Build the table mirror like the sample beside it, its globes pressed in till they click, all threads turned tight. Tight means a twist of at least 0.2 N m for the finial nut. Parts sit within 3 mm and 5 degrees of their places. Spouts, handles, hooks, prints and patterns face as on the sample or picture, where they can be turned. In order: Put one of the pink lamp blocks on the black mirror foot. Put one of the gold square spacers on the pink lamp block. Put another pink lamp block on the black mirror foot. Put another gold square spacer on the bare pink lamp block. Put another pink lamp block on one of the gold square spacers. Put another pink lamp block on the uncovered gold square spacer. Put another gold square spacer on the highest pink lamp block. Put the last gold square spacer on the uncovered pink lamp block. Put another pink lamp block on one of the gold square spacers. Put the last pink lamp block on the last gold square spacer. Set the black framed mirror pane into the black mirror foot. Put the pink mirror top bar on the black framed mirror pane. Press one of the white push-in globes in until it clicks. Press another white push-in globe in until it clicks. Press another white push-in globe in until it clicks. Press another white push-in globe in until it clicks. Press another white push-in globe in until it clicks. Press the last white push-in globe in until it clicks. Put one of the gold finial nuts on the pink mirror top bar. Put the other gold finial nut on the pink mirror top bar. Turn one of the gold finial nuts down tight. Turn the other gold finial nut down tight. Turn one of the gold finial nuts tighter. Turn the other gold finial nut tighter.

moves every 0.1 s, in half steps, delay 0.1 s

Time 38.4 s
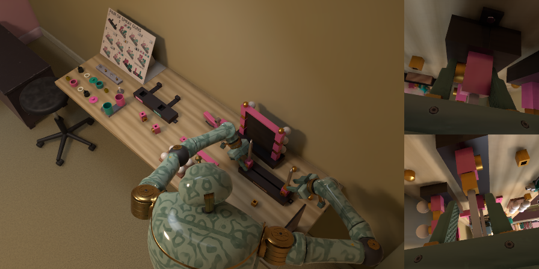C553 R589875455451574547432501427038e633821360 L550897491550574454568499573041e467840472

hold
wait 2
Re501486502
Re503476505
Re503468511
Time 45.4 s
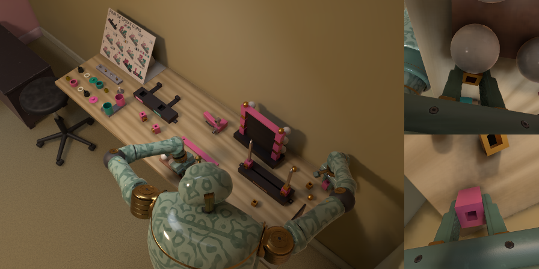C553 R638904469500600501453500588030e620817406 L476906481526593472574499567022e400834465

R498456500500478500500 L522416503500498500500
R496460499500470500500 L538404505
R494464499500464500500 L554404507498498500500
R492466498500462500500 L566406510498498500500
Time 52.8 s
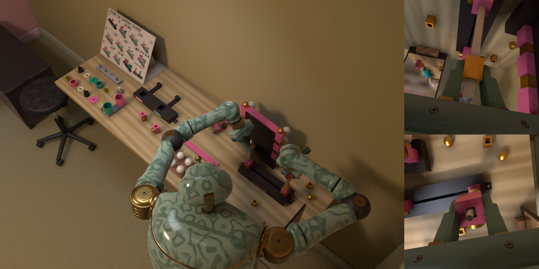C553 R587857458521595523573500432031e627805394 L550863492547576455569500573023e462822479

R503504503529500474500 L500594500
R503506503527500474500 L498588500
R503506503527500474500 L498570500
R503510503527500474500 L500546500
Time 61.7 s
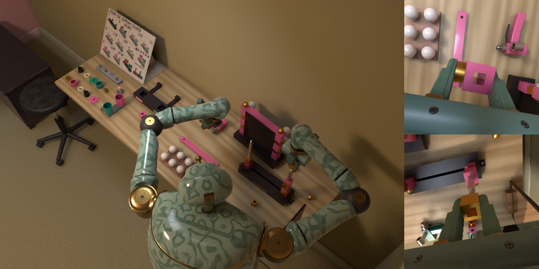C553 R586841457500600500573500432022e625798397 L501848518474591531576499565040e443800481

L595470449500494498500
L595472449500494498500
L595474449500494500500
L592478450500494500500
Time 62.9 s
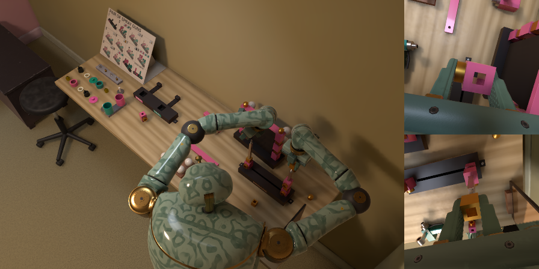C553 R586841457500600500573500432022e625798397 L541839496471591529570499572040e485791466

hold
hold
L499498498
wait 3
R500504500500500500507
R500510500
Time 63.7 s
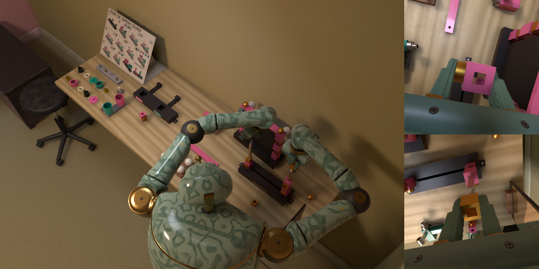C553 R586841457500600500573500432022e625798397 L541839496472592529570499572040e485790467

R500520500
R498526500
R498532500
R499536498
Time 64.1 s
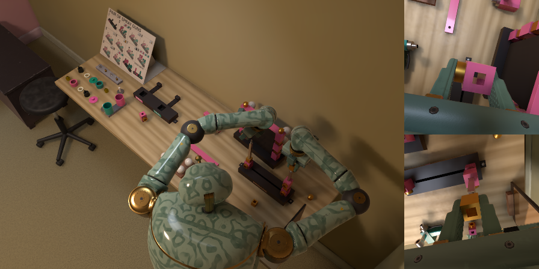C553 R586845457500600500573500432023e625801397 L541839496472592529570499572040e485790467

R500540498502500499500
R500538500505500495500
R500532500511500488500
R502524500518500484500
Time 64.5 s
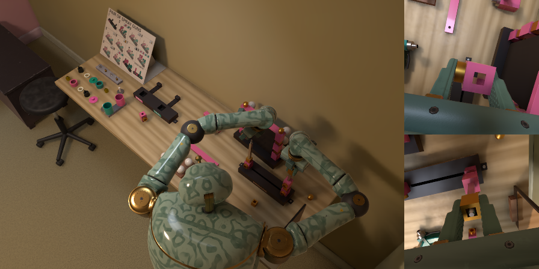C553 R586853457501600502573500432023e626806397 L541839496472592529570499572040e485790467

R501514502524500479500
R503510503526500476500
R501508502527500474500
R501506502529500474500
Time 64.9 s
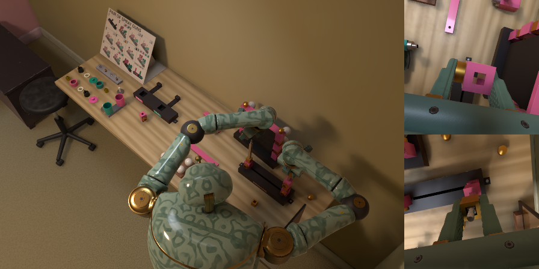C553 R587857458516597518573500432023e627808395 L541839496472592529570499572040e485790467

R502506500527500474500
R502506500527500474500
R502506500527500474500
R501506502527500474500
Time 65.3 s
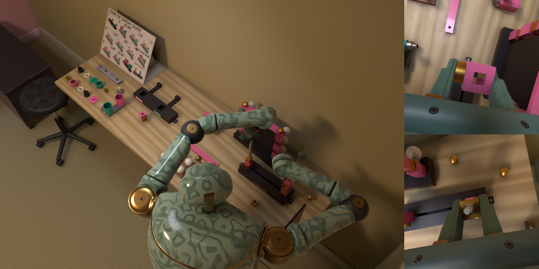C553 R588858458534587537573500432023e627810395 L541839496472592529570499572040e485790467

R502512500525500475500
R502520500522500478500
R500530500515500487500
R498536500508500494500
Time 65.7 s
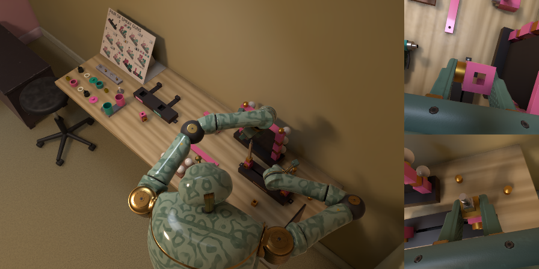C553 R588861459548571552573500432023e626814398 L541839496472592529570499572040e485790467

R499532498503500497500
R499522498
R499512498
hold
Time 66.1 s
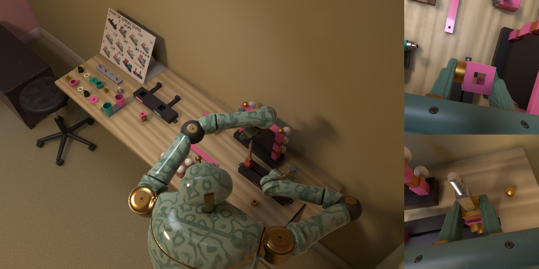C553 R588867459551567554573500432023e625819398 L541839496472592529570499572040e485790467

hold
hold
R499502498500500500516
hold
hold
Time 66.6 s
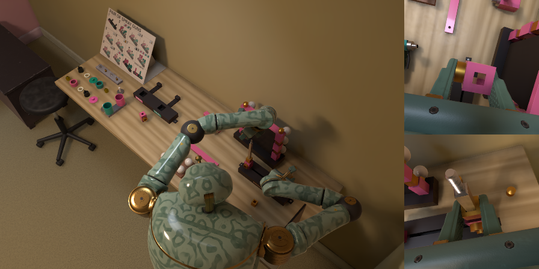C553 R588867459551567555573500432025e625819398 L541839496472592529570499572040e485790467

hold
R495492495 L505500495
R487480485e498478510 L515502489502498500500
R473472475495500503500e494470517 L522504485
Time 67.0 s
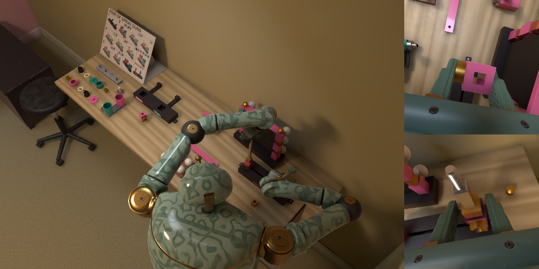C553 R587867458551567554573500432039e625819398 L541839496471592529570499572040e485790466

R460468470490500508500 L527502484500498498500
R447470471484500515500 L521502489500498498500
R437480472476500521500 L510502494
R428488476471500526500
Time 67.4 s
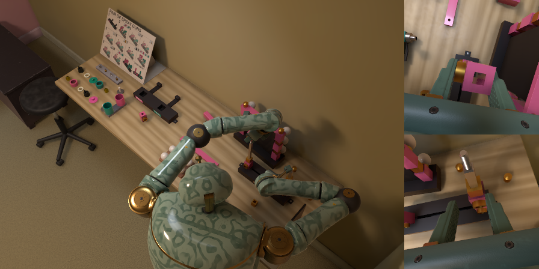C553 R579861452545575549573500432039e623812403 L546840493471591529568499573040e490792463

R423492479471500528500
R422494481471500528500
R424496482471500528500
R430498485473500526500
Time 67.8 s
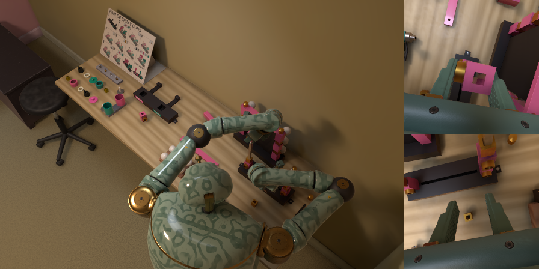C553 R563859448530590532573500432039e617806411 L546840493471591529568499573040e491792463

R441498488478500522500
R461498493484500515500
R481498495
hold
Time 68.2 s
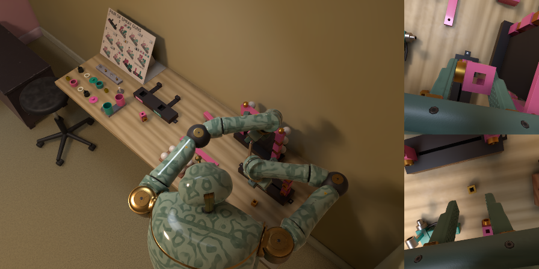C553 R553859446518597518573500432039e613805416 L546840493471591529568498573040e491792463

hold
hold
L500506498500500500507
L500514498
L498524500
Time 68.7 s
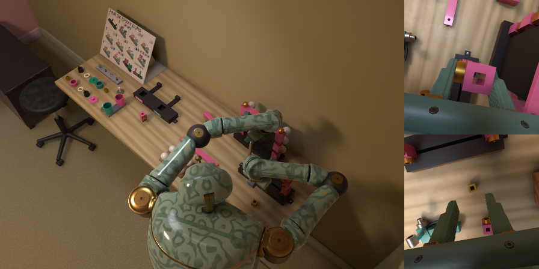C553 R552859446517597518573500432039e613805416 L546841493471591529568499573040e491792463

L498530500
L498536500
L500540498
L500544498
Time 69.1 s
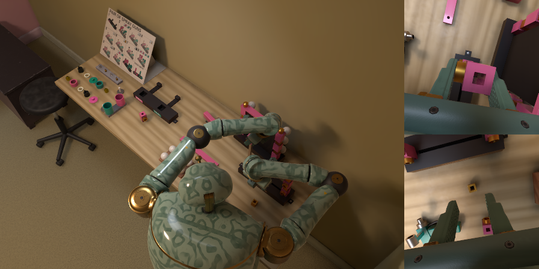C553 R552859446517597518573500432039e613805416 L546847493471591529568499573041e490796464

L500546498497500497500
L500540498492500490500
L503532497485500484500
L503520495479500476500
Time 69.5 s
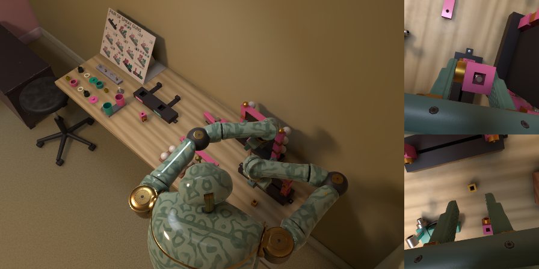C553 R552859446517597518573500432039e613805416 L546856493474593526568499573041e489801466

L503512495474500473500
L503506495472500471500
L503506495472500471500
L503506495472500471500
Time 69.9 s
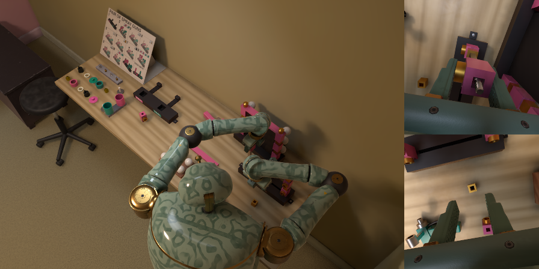C553 R552859446517597518573500432039e613805416 L547859492491599510568499573041e481805472

L503504495472500471500
L503504495472500471500
L503504497474500471500
L503504497472500471500
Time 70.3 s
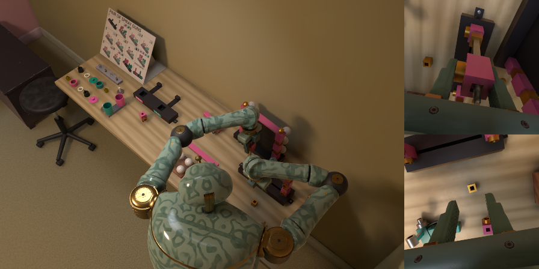C553 R552859446517597518573500432039e613805416 L548860492513599489568499573041e472811476

L503502497472500471500
L503502497472500471500
L501504496474500471500
L500508498474500471500
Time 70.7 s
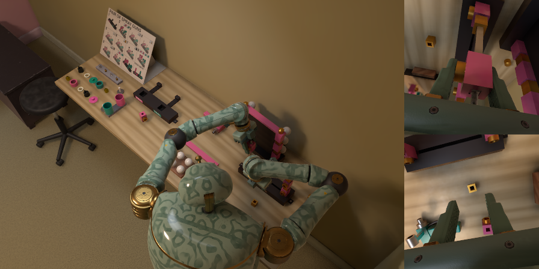C553 R552859446517597518573500432039e613805416 L549860491533590470568499573041e465819478

L500516498476500474500
L500536498482500481500
L500556500488500489500
L498566500493500494500
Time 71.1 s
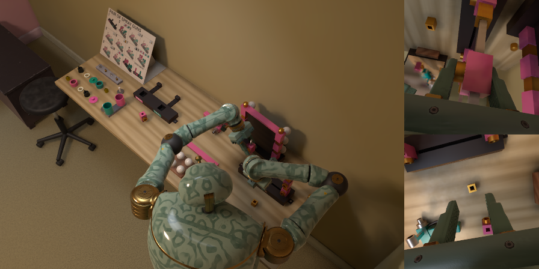C553 R552859446517597518573500432039e613805416 L550864490548576456568499573041e461828478

L498566500
L498548500
L498528501
L498512501
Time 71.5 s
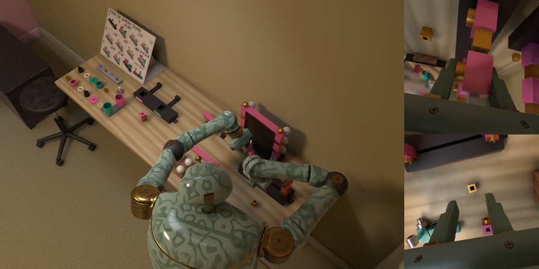C553 R552859446517597518573500432039e613805416 L550876490550573454568499573041e462836475

hold
hold
R500500500 L498500501502500500516
hold
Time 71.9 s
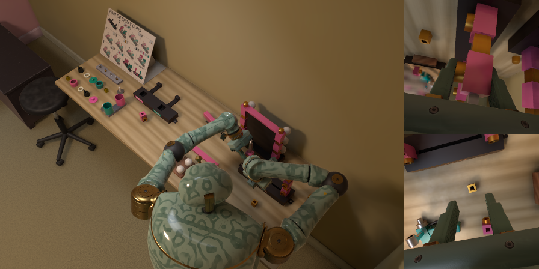C553 R552859446517597518573500432039e613805416 L550878490550573454568499573041e462836475

hold
hold
L496492501
L489480512
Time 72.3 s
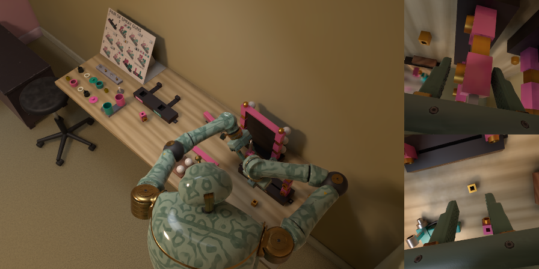C553 R552859446517597518573500432039e613805416 L549878491550574455568499573057e462836475

L481466526
L475458537
L461460534e476472515
L442466519
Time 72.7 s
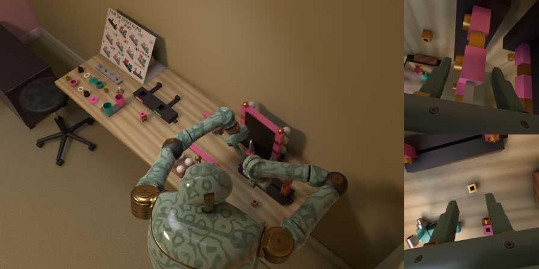C553 R552859446517597518573500432039e613805416 L546872496550574455568499573057e461833476

L424476492
L410486462
L416494447498500500500
L432498449
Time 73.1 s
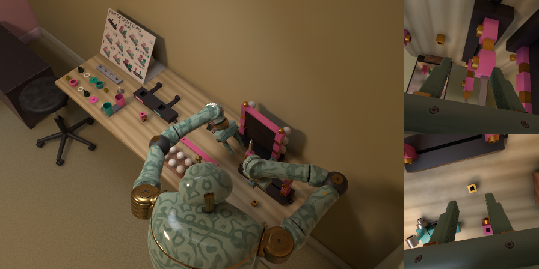C553 R552859446517597518573500432039e613805416 L531867495550574455568498573057e444832479

L456500462
L480500479
L496500493
hold
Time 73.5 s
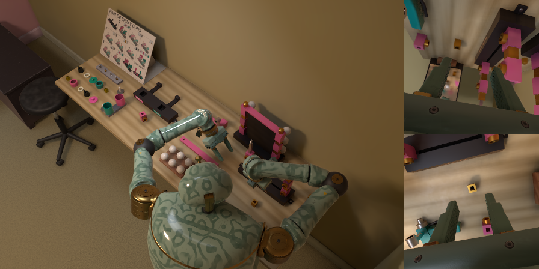C553 R552859446517597518573500432039e613805416 L521867488550574455568498573057e430834477

hold
hold
hold
B500504496
B500511488
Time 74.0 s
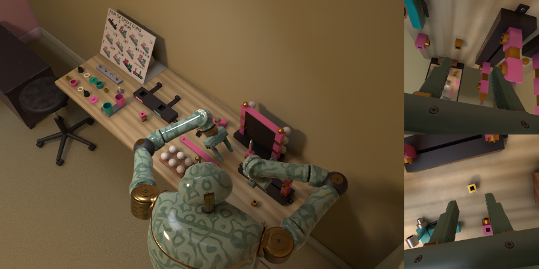C553 R552859446517597518573500432039e613805416 L521867488550574454568499573057e430834477

B500519479
B500526471
B501534464
B501540457
